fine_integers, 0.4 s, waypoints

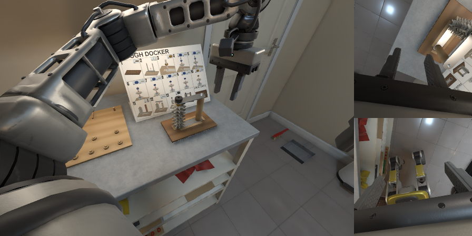R 319 -122 288, 0 0 -100, 0 -100 0, 110. L 475 132 222, 0 0 -100, 23 97 0, 44. Base. Head 35 40. Camera 110 48 413, 63 44 -64, 57 -82 0
31928,-12204,28801,-31406,-1,13,11000,47540,13209,22198,3679,31184,9,4408,0,0,0,6122,6967

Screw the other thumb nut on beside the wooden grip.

31890,-12134,28842,-31415,-2,2,11000,39522,25200,16168,-3327,31228,46,4408,-2,2,3,6118,6967
